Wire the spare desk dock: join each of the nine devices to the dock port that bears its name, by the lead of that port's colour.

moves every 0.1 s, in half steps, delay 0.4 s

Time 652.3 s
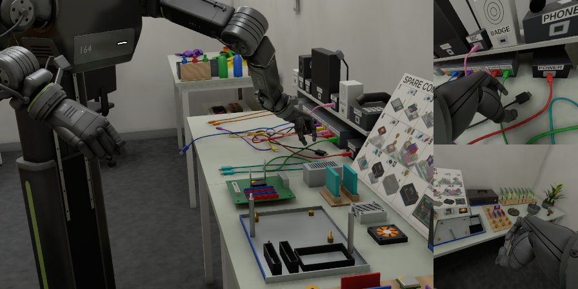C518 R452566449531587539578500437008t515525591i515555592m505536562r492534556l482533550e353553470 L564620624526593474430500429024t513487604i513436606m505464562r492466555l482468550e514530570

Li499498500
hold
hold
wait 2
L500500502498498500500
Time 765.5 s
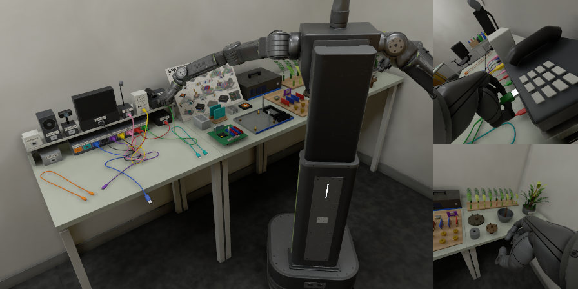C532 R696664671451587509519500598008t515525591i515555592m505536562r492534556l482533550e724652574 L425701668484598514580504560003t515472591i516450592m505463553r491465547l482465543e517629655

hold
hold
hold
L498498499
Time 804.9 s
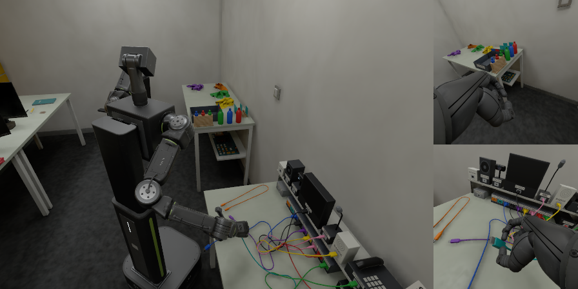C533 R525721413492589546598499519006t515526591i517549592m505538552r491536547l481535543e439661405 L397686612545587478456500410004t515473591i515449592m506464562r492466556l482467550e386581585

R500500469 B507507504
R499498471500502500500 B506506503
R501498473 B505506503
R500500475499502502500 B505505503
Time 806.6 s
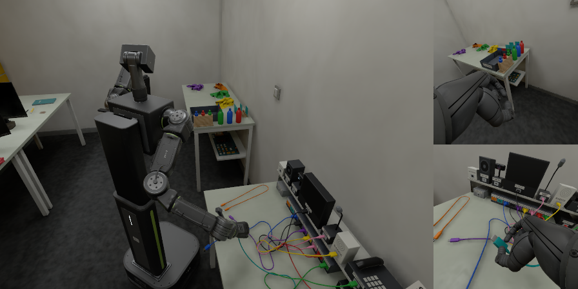C533 R525721412491588546598500519006t517525592i515549591m505538552r491536547l481535543e443661415 L391686621545587479458500409004t515473591i515449592m506464562r492466556l482467550e380581595

R503578511486496496500t501516490i502488494
R504576509488496499500t501519488i503486492
R502562509492496500500t502521487i503483489
R503548505496496499500t502521486i502480484
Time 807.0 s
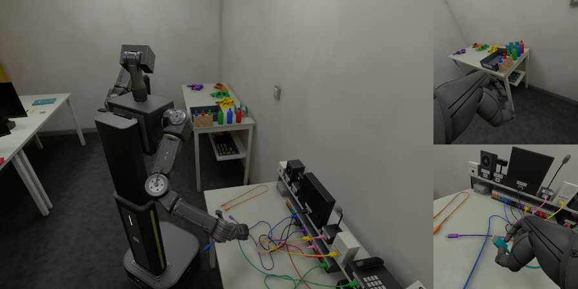C533 R525729413492591541598500520006t517525592i515549591m505538552r491536547l481535543e444667419 L391686621545587479458500409004t515473591i515449592m506464562r492466556l482467550e380581595

R501538504502496501500t503523485i505478482
R501534502506496502500t502520488i505481486r500500499
R501532502506496502500t501516491i503484489
R501528502506496502500t501513493i503487492
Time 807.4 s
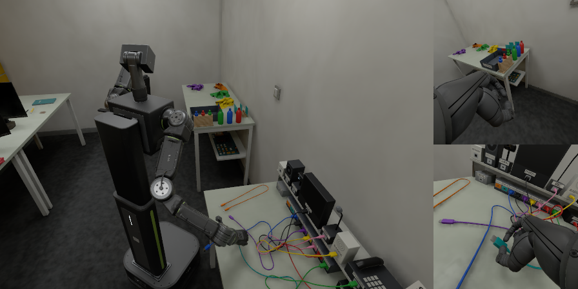C533 R526742415492593536597500522005t516527591i515550593m505538552r491536547l481535543e448673422 L391686621545587479458500409004t515473591i515449592m506464562r492466556l482467550e380581595

R499518502
hold
Rt500515492i503486491
Rt501517490i504484489
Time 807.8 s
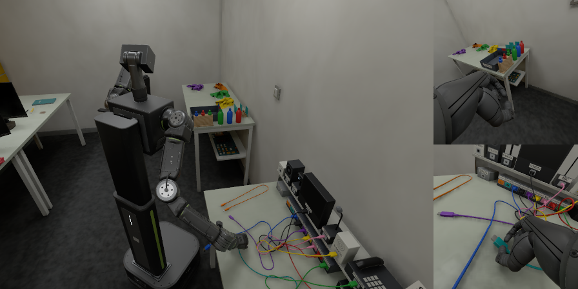C533 R526748416490592538597500525005t516527591i515550593m505538552r491536547l481535543e453676424 L391686621545587479458500409004t515473591i515449592m506464562r492466556l482467550e380581595

Rt501520488i504482487
Rt500516491i503485490
Rt500506497i501494497
Rt500499500i500501500
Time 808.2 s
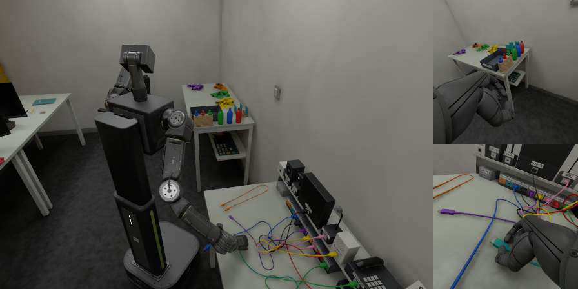C533 R526750416490591539597500526005t517526591i515550593m505538552r491536547l481535543e454677424 L391686622545587479458500409004t515473591i515449592m506464562r492466556l482467550e380581595

Rt500498500
Rt500497500i500503500
Rt500497500i499503500
Rt499495500i499507500m500499502r500500501l500500501
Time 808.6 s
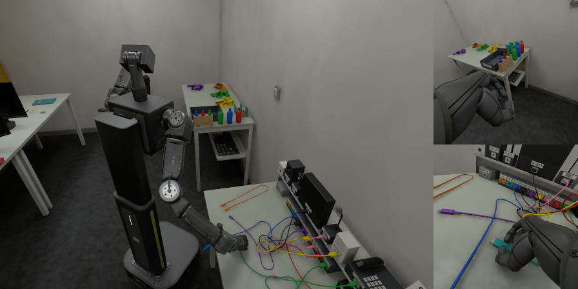C533 R526750416490592539597500526006t517526591i515550592m505538552r491536547l481535543e454677424 L391686622545587479458500409004t515473591i515449592m506464562r492466556l482467550e380581595

Rt498496500i499507500m500499505r500499503l501499503
Ri500505499r500498506l501498504
Ri500502499m500500505r500499503l501499503
Rt499500499m500500505
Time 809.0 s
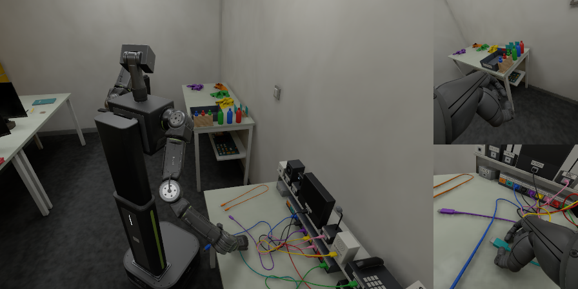C533 R526750416490591539597500526012t516521591i514555592m505538554r491536547l481535543e454677424 L391686621545587479458500409004t515473591i515449592m506464562r492466556l482467550e380581595

Rm500499504r500500502l500500501
Rm500499503l500500501
Rl500500501
R499500498502500501500r500500502l500500501
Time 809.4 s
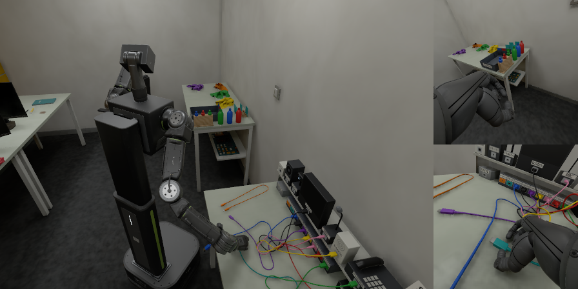C533 R526750416490591539597500526015t515520591i514559592m505537559r491535551l482533547e454677424 L391686621545587479458500409004t515473591i515449592m506464562r492466556l482467550e380581595

R499504498506502502500l500500501
R499506498510504503500l500500501
R501508498512506503500l501500501
R501508496512504503500r500499501
R501504498510504501500l501500501
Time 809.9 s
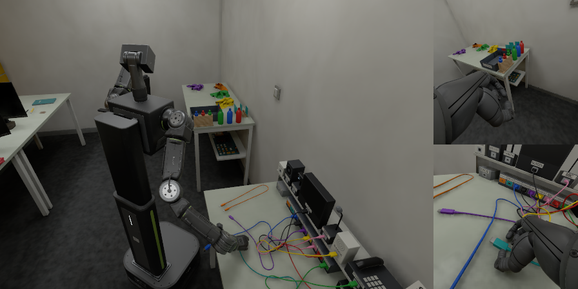C533 R526750416489591540597500526015t514520590i514559591m505536562r491535554l481533548e454677424 L391686621545587479458500409004t515473591i515449592m506464562r492466556l482467550e380581595

hold
R498500499
hold
hold
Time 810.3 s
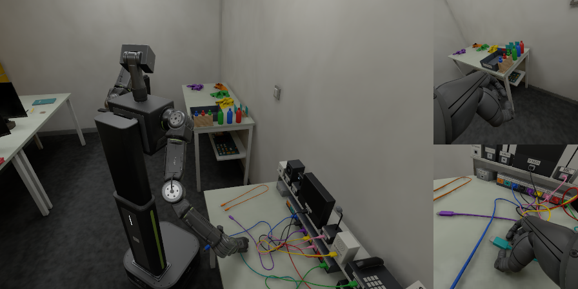C533 R527751416489588547597500523015t514520590i514559591m505536562r492534555l482533549e458678425 L391686621545587479458500409004t515473591i515449592m506464562r492466556l482467550e380581595

hold
hold
R500502500
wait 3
R499504502499502504500
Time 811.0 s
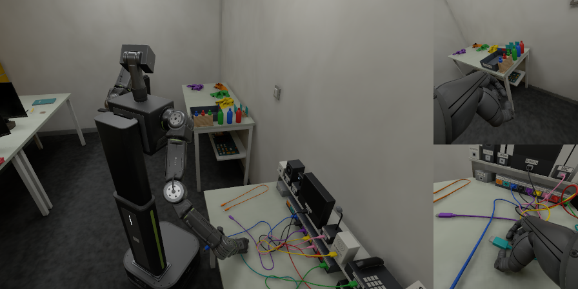C533 R527752416490587548598499522015t514520590i514559591m505536562r492534555l482533550e458678425 L391686621545587479458500409004t515473591i515449592m506464562r492466556l482467550e380581595

R499506504498502506500
R499506504498502506500t500501501
hold
hold
Ri499500502
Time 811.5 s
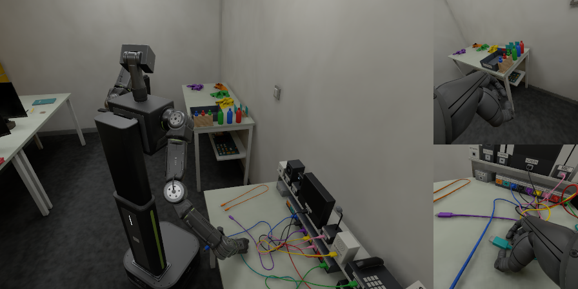C533 R527752416489587548598501521015t514520590i514558591m505536562r492534555l482533550e458678425 L391686621545587479458500409004t515473591i515449592m506464562r492466556l482467550e380581595

Rt499500501
Rt500502500i500499501
Rt500505500i500496501
R497508503
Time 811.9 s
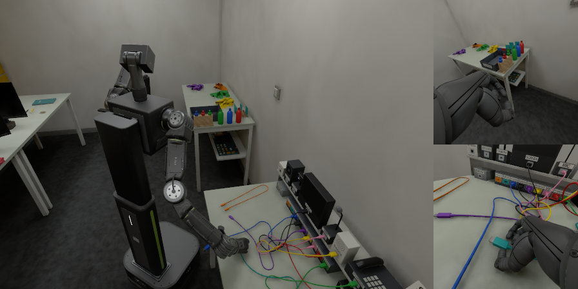C533 R527752416488587547598502521014t515521591i514557591m505536562r492534555l482533550e458678425 L391686622545587479458500409004t515473591i515449592m506464562r492466556l482467550e380581595

Ri500496501
Rt500502500i501496501
Rt500502500i501496501
Ri500496501
Rt500502499i500496499
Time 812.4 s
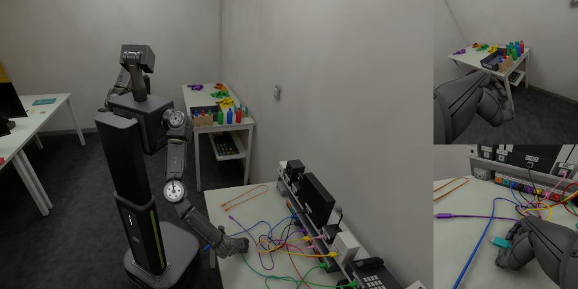C533 R527752416488587547598502521008t515525590i515554591m505536562r492534555l482533550e458678425 L391686622545587479458500409004t515473591i515449592m506464562r492466556l482467550e380581595

Rt501514493i502487493m500500498r500500498l500500499
Rt503523486i505479485m500500497l500500498
R496504499t503525483i505477483r500500497
R496494499500500500500t503525483m500500497l501500498
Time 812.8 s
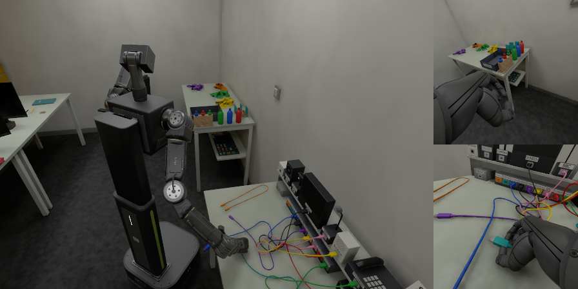C533 R527752416488587547598502521006t515526590i515552591m505536562r492534555l482533550e458678425 L391686622545587479458500409004t515473591i515449592m506464562r492466556l482467550e380581595

R497480497m500500497r500500498l501500498
R499462498502502499500r500500498
R501448496508502500500t502521486i504479485m500500497r500500498l500500498
R503428495514504502500t501517489i503482489r500500498
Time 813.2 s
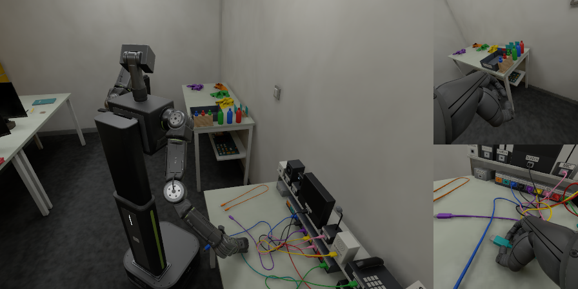C533 R527752416488587547598502521004t516527590i515551591m505536559r492534553l482533548e457678425 L391686622545587479458500409004t515473591i515449592m506464562r492466556l482467550e380581595

R506412493518504503500t500512493i502486493m500500498r500500498l500500498
R506400493520506501500t500513492i502486492m500500498r500501498
R506402493520506501500t501516491i501484490r500501498l500501498
R505416495518504501500t503518489i501482487m500501498
